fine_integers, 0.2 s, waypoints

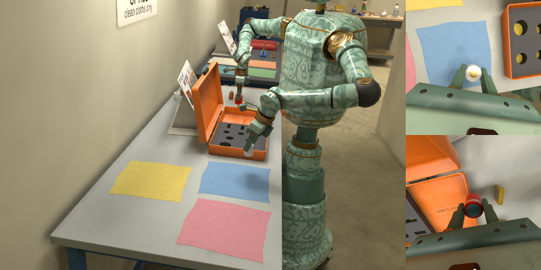R 257 -305 105, 1 0 -100, -38 -92 0, 39. L 422 332 126, 24 -24 -94, -69 -73 1, 33. Base. Camera 901 1540 726, -22 -89 -40, -97 22 5
25693,-30514,10519,30779,-6138,115,3916,42181,33203,12647,27569,-10980,4832,3300,0,0,0

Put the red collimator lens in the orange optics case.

26742,-25708,10586,31196,-4123,53,2917,42172,33206,12647,27554,-10975,4836,46,0,-27,4
